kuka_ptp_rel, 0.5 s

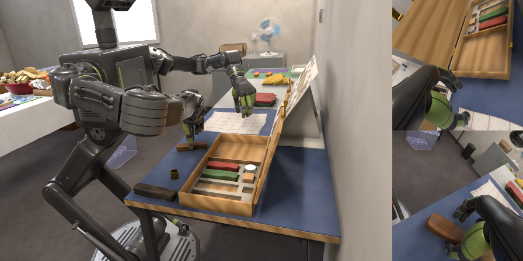R joints 85 24 -105 119 96 -38 -27, 261 61 32, -4 8 -100, -39 92 9, 50, tips 15 14 124, 24 79 125, 7 79 125, -10 40 66, -22 39 60. L joints 54 67 -50 121 82 -64 -3, 424 218 101, 2 1 -100, -64 77 0, 45, tips 15 -17 124, 24 -77 125, 6 -77 125, -10 -40 66, -21 -39 60. Torso joints 334. Base. Camera 634 -781 446, -35 86 -37, 93 35 -9

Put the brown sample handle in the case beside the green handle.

R: PTP_REL {A1 -0.60, A2 -0.13, A3 -0.38, A4 -0.33, A5 -0.44, A6 0.22, A7 -0.24}
R: GRIP(30.4)
R: SET_thumb({thumb_x -0.1, thumb_y 13.3, thumb_z 0.0})
R: SET_index({index_x 0.0, index_y -12.2, index_z 0.0})
R: SET_middle({middle_x 0.0, middle_y -11.0, middle_z 0.0})
L: GRIP(45.0)
